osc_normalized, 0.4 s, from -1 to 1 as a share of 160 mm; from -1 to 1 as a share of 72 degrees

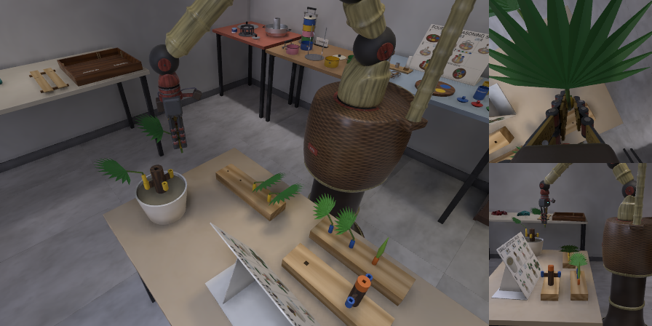R 699 -100 278, -1 1 -100, -12 -99 -1, 12. Camera 797 706 827, -30 -71 -64, -92 39 0

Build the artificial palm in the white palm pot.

[0.483, -0.061, 0.026, 0.000, -0.002, -0.581, 0.88]
